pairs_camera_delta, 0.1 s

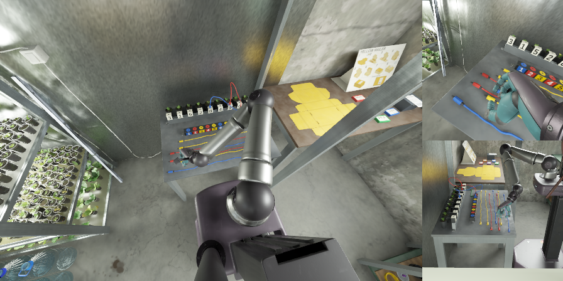R -175 121 867, -36 60 71, -35 -79 50, 12, tips 17 28 107, 17 66 108, 6 44 74, -10 41 66, -21 39 60. Base. Head -12 58. Camera 854, 0 -53 -85

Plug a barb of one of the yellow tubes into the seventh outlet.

position x=-1 y=+8 z=+10 rotation rx=+0.0 ry=-0.1 rz=+0.1 thumb thumb_x=+0 thumb_y=+0 thumb_z=+0 index index_x=-1 index_y=+0 index_z=+0 middle middle_x=+0 middle_y=+0 middle_z=+0 ring ring_x=+0 ring_y=+0 ring_z=+0 little little_x=+0 little_y=+0 little_z=+0 | base forward=+0 left=+0 turn_left=+0.0
